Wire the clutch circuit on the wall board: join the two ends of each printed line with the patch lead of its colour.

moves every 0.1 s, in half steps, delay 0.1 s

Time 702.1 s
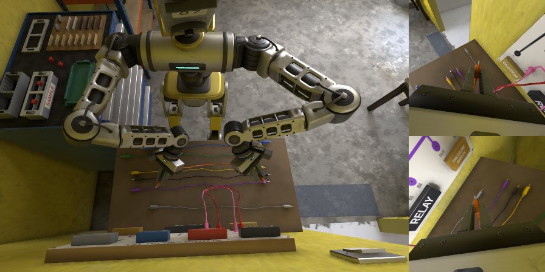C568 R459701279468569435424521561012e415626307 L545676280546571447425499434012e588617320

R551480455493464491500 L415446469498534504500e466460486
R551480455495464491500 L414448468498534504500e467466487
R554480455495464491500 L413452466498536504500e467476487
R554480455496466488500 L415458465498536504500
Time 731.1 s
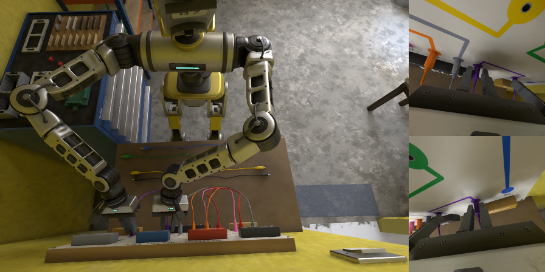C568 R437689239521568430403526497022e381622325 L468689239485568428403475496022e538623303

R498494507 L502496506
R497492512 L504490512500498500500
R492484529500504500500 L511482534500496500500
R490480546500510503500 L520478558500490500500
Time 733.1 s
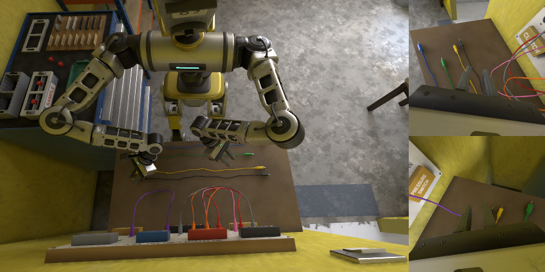C568 R426708286445571455443508582024e391637317 L530703301559570460448495415025e553623304

R492538542508536504500e526524488 L598554505506466498500
R492538539507536502500e526514488 L594554503506468498500
R489536531504532502500e518518494 L588552502503470498500
R485536527504526502500e506514498 L577550501502476499500e564538526
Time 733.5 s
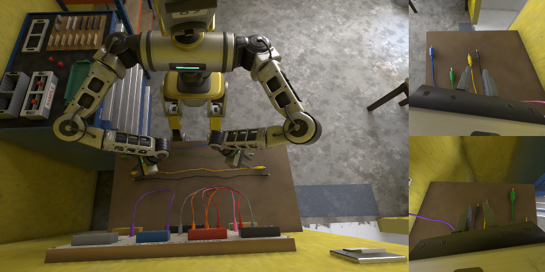C568 R424716295434571476468502595027e397642314 L551714303568571479471499404025e568629307

R482534516503518500500e496522505 L561542501501484502500e556538530
R483530508503510500500 L547534499500490500500e543528522
R484520502 L529522498e525524516
R487512500500502500500 L513512497500498500500e517520512
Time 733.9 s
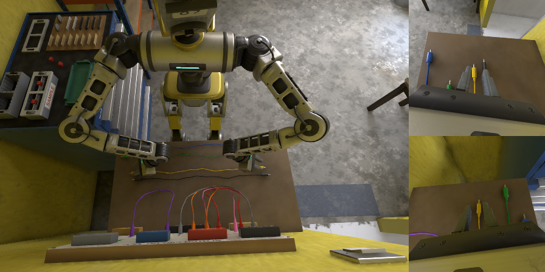C568 R420723298431570485479500598027e397647315 L564724303570571488483500402025e580637313

L506504498
R497502500
hold
hold
R500516497 L503518500500496500500
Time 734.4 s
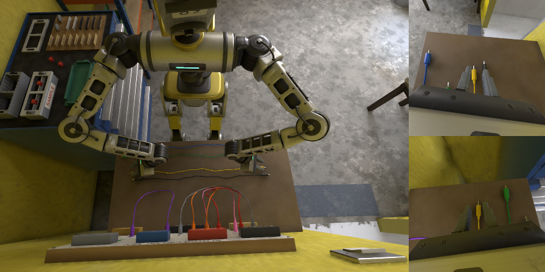C568 R419724298430570485480500598027e396648316 L565724303570571488483500401025e581638314

R498534494 L506536501500494500500e498534504
R498546497 L504544499500494500500e502544509
R499544498 L504544499500496500500
R499534498 L503534500500498500500
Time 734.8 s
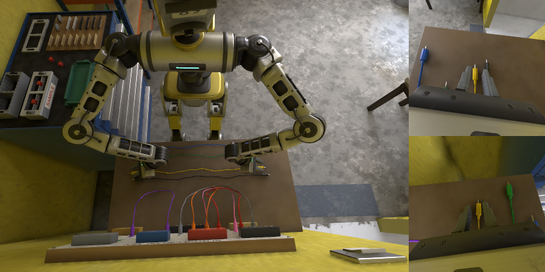C568 R419730297430570486480500598027e398651316 L566730303570571491487500401025e581644315

R499522498 L500522500
R500512500 L500510500
L500504500
hold
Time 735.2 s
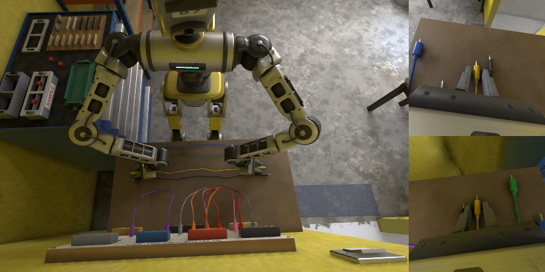C568 R418735297430570485480500598026e400654316 L566735303570571491488500401025e580648315

hold
R500502500502500499473 L500502500500500500475
hold
hold
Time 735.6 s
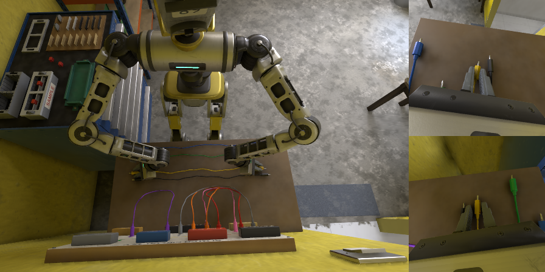C568 R418735296430570485479500598012e400654316 L566735303571570491488500401013e580648315

hold
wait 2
R501492502 L500492500
R501476502500500500500 L499478498
R502448496497496500500 L495450496500502500500
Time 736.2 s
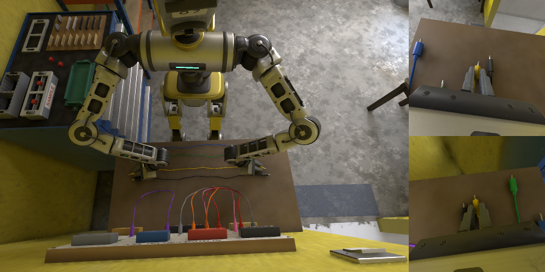C568 R419734297431571486479500598012e399653316 L566734303570570491487500401012e580646315

R504428492496492498500 L489426493500508500500
R508418484490486497500 L481416485500516500500
R512420476488478497500 L471418479500522500500
R514428469485472497500 L462426474500528500500
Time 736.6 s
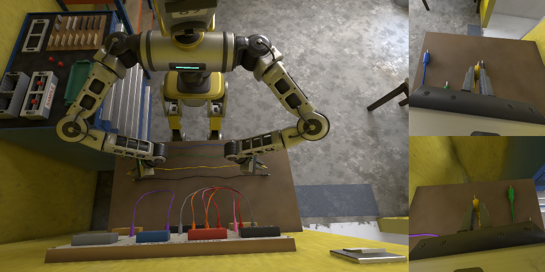C568 R420719294434571476471506596012e394642316 L563719300569571485479500402012e583636315

R519436462482470494500 L455434472500532500500
R526442462481468492500 L451438472499532498500
R531444461483468491500 L445438472499532498500
R536446462484468489500 L439436471500532500500
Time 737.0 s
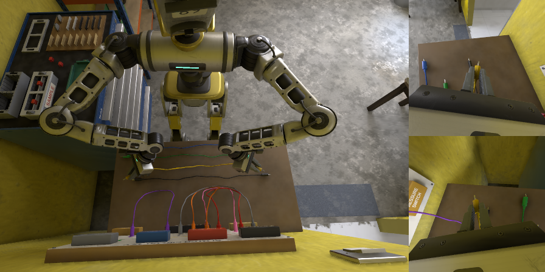C568 R425705286446569453451519585012e390633317 L553704294564571469457499410012e579627312

R541444461484470489500 L438436472500532500500
R545446460484470489500 L436438474500534500500
R548446460485468487500 L434438473500534500500
R551448461486468485500 L431438473500532500500
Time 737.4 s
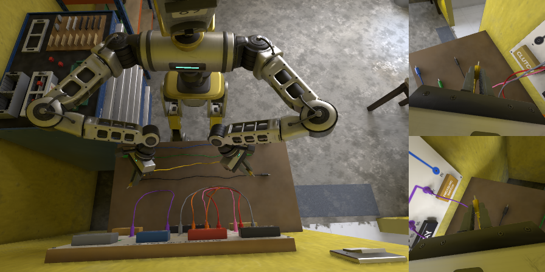C568 R433694279462567436437531571012e388627319 L541692289555571456438499421012e575621311

R551450461488468484500 L429438474500532500500
R552450462488468484500 L431440473500532500500
R551450465489468483500 L431442470500532500500
R551452465489468483500 L431444470500530500500
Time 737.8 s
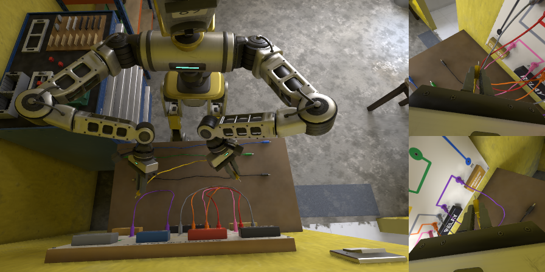C568 R446682270490562423426547547012e384622323 L524677282541571443419500441012e567610310

R551454465491468482500 L431446467500530500500
R551456468491468482500 L435452465500532500500
R549458469494468482500 L437458461500532500500
R548460470495470481500e493488511 L439466454500530500500
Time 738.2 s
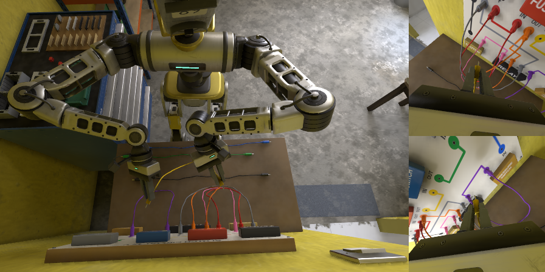C568 R455673263514558419424558528012e381620325 L511666276529571436409500459012e564606310

R546460472494470479500 L444472447500530500500
R545464473497468480500 L449480441498532501500e492496499
R542468472498470481500 L454488437498530501500
R535472467498476484500 L462494435500526500500
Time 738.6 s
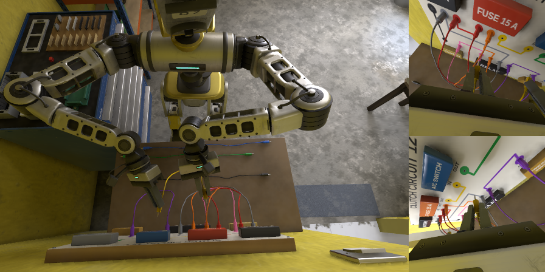C568 R467663256543550425430571507012e380618327 L497660262512571430401500484012e560604310

R529480465499480486500 L474500437500520500500
R517486466500488490500 L485500445500512500500
R508492468499494496500 L494502459500506500500
R504498476 L498500474
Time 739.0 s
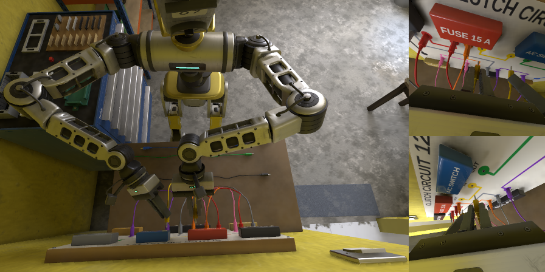C568 R472659249556545431436577498012e383617325 L492659250503571430400501496012e558607308

R501500484 L501500484
hold
L500500497
L500500500
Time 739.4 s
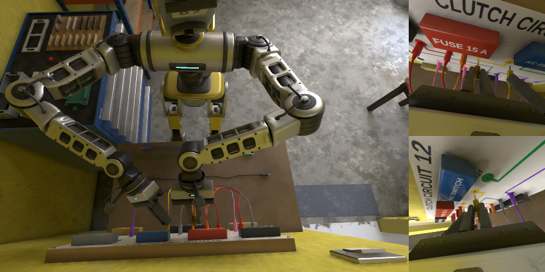C568 R472659246557545431436577497012e384616324 L492659247503571429400500497012e558607308

hold
hold
R499502496 L501500492
R499504488 L501500482
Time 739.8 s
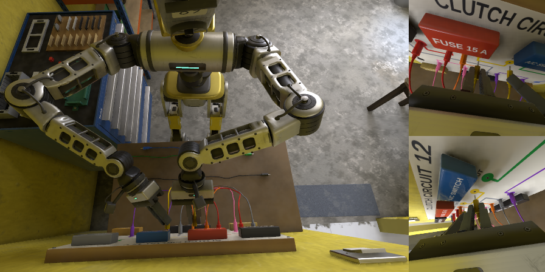C568 R472659246557545431436577498012e384616324 L492659247503571429400500497012e558607308

R499502483 L501502479500498500500
R501500482 L501502479
R500498480 L502500480498500501500
R498500481 L504498479
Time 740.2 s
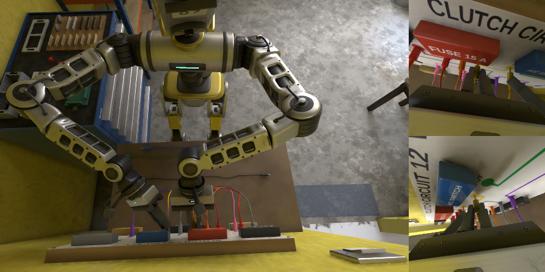C568 R472660243557545431436577498012e386615322 L492660242503571429400500496012e557609308

R498500484 L502500483
R498500491500502500500 L503500490
R498500491
hold
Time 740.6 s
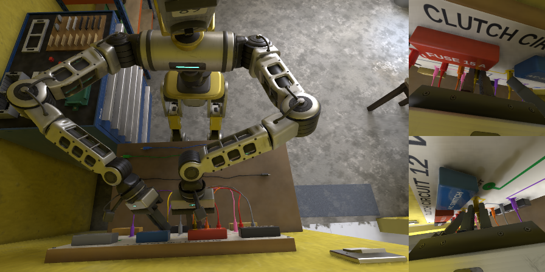C568 R472660241557545431436577498012e387615322 L492660241502571429400500496012e557609307

R497500490 L503500490
R496500482 L505500484497498500500
R495502474498504501500 L508500474
R494502469 L509502470
R492502471 L509502473494498499500
